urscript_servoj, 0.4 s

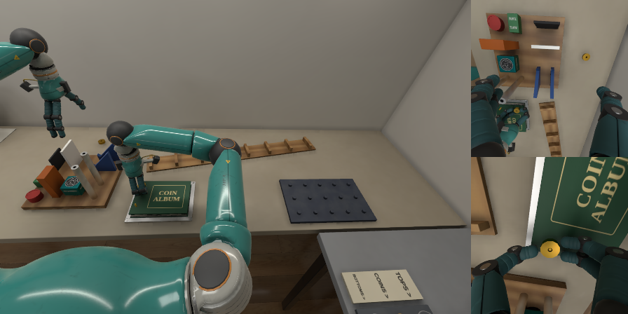R joints 116 34 -68 95 -89 97 71, 467 39 35, 0 -1 -100, -96 -27 0, 31, tips 0 -25 130, 12 23 131, -12 23 130. L joints 141 64 -92 63 -68 103 30, 608 261 219, 0 0 -100, 100 0 0, 126, tips 0 83 140, 12 -82 142, -12 -82 142. Torso joints 350. Base. Camera -32 -229 651, 72 -9 -68, -6 -100 6
servoj([2.0332, 0.5908, -1.1887, 1.6513, -1.5534, 1.6900, 1.2316]) # right
rq_move(193) # right
set_thumb([0.000, -0.025, 0.130]) # right
set_index([0.012, 0.023, 0.131]) # right
set_middle([-0.012, 0.023, 0.130]) # right
servoj([2.4668, 1.1137, -1.6090, 1.1022, -1.1909, 1.8007, 0.5199]) # left
rq_move(0) # left
set_thumb([0.000, 0.083, 0.140]) # left
set_index([0.012, -0.082, 0.142]) # left
set_middle([-0.012, -0.082, 0.142]) # left
set_torso([0.350])
set_base([0.000, 0.000, 0.0000])

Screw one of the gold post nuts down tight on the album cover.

servoj([2.0261, 0.5908, -1.1804, 1.6548, -1.5583, 1.6937, 0.3329]) # right
set_middle([-0.012, 0.022, 0.130]) # right
rq_move(1) # left
set_middle([-0.012, -0.081, 0.142]) # left
set_base([0.000, 0.000, -0.0002])
